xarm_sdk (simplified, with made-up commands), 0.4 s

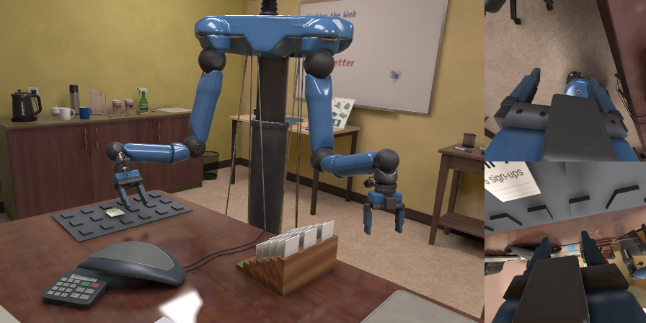R 430 -376 74, 36 58 -73, -85 53 0, 61. L 384 490 88, 8 7 -99, 38 -93 -4, 94. Base. Camera 1621 357 598, -93 -26 -25, -28 96 3
right.set_servo_cartesian([430.2, -376.1, 74.2, -179.9, 43.0, -121.9])
right.set_gripper_position(553)
left.set_servo_cartesian([383.9, 489.7, 87.5, -177.9, -5.5, 22.0])
left.set_gripper_position(850)
base.move(0.0, 0.0, 0.0)

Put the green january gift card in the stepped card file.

right.set_servo_cartesian([411.0, -478.3, 61.7, -180.0, 37.4, -121.5])
left.set_servo_cartesian([384.0, 489.6, 87.6, -177.8, -5.5, 22.0])
base.move(0.0, -0.1, 0.0)
